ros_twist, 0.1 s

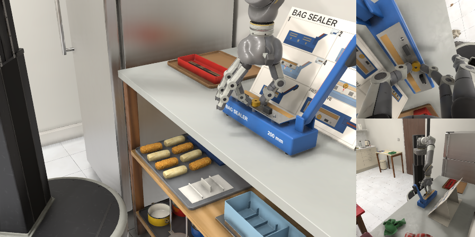R 745 -173 92, 0 0 -100, -99 -14 0, 18, tips 0 -21 175, 30 97 176, 0 20 177, -30 95 176. Base. Camera 666 -1195 547, -11 88 -46, 99 12 -1

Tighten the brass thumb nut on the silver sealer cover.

twist: {linear: {x: 0.005, y: -0.001, z: -0.004}, angular: {x: 0.00, y: 0.00, z: 0.00}}
gripper: {position: 0.003}
thumb: {thumb_x: 0.000, thumb_y: 0.000, thumb_z: 0.000}
index: {index_x: 0.000, index_y: 0.000, index_z: 0.000}
middle: {middle_x: 0.000, middle_y: 0.000, middle_z: 0.000}
ring: {ring_x: 0.000, ring_y: 0.000, ring_z: 0.000}
cmd_vel: {linear: {x: 0.000, y: 0.000}, angular: {z: 0.00}}
